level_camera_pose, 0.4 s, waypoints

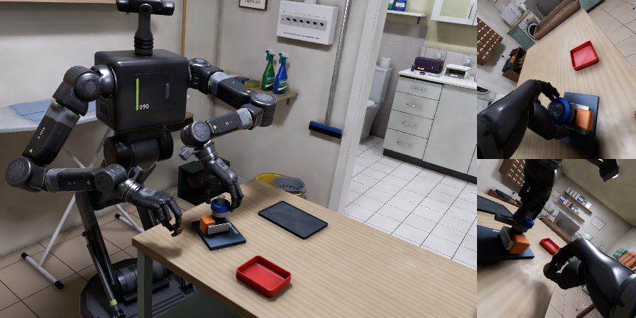R -125 662 1050, 50 85 -17, 80 -53 -28, 6, tips 15 36 124, 23 56 125, 6 57 125, -10 43 56, -22 42 51. L 3 631 1146, 0 100 -1, -94 0 35, 65, tips 15 -7 124, 24 -86 126, 7 -86 125, -10 -40 66, -21 -39 60. Base. Camera 1541, 4 39 92, 100 -9 0
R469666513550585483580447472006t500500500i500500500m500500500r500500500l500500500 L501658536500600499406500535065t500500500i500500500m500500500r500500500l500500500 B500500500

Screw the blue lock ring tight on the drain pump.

R469666513550585483580447472000t500508497i499495498m500497499 L501658537500600500414500449054t500494500i499505500m500505500l500500499
